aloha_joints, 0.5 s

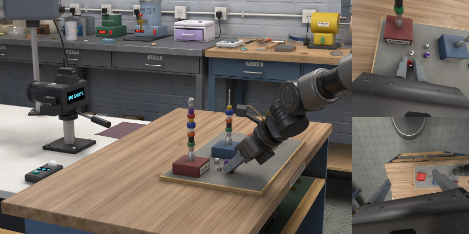R joints 161 1 -141 102 -26 60 -166, 450 -82 386, 0 0 -100, 0 100 0, 110. L joints 89 39 -117 90 -22 -22 -67, 704 252 29, 67 -23 -71, -33 -94 0, 17. Torso joints 755. Camera 486 1609 517, 25 -94 -25, -97 -25 -1
[1.562, 0.687, -2.046, 1.571, -0.384, -0.383, -1.168, 0.16, 2.803, 0.012, -2.463, 1.784, -0.453, 1.052, -2.894, 1.00, 0.755]

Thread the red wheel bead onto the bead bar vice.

[1.696, 0.668, -2.011, 1.636, -0.545, -0.368, -1.049, 0.08, 2.806, 0.013, -2.465, 1.781, -0.454, 1.058, -2.898, 1.00, 0.753]
